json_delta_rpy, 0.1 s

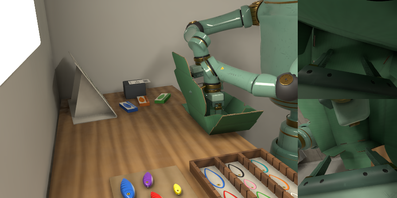R 396 -103 101, -16 1 -99, 98 -9 -16, 108. L 439 28 15, 0 0 -100, -3 -100 0, 89. Base. Camera 945 1111 466, -22 -93 -28, -97 25 -7

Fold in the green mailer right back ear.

{"right": {"position": {"x": -1.6, "y": -0.9, "z": -2.3}, "rotation": {"roll": 0.1, "pitch": -2.6, "yaw": -0.1}, "grip": 0.99}, "left": {"grip": 0.82}}
